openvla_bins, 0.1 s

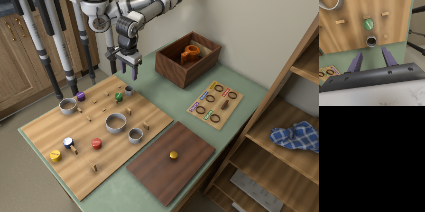R -133 -142 960, -7 65 76, -77 -52 37, 56. Base. Camera 770, 7 -65 -76

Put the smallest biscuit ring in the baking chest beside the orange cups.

127 134 134 128 127 128 130 128 128 128
